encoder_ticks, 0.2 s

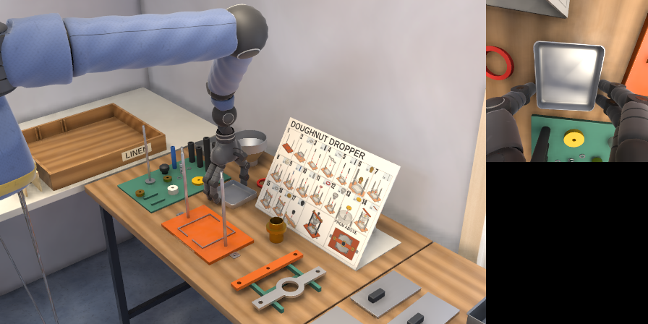R joints 88 16 -127 82 -53 3 -23, 799 -68 24, 0 0 -100, -100 -2 0, 110, tips 0 -67 177, 15 65 178, -15 65 178. Torso joints 883. Base. Camera -269 -1366 1036, 58 66 -48, 74 -67 -3
3047,2224,600,2980,1450,2077,1789,110,0,-67,177,15,65,178,-15,65,178,883,0,0,2048

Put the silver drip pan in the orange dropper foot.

3047,2224,600,2980,1450,2077,1789,103,0,-67,177,15,59,178,-15,59,178,883,0,0,2048
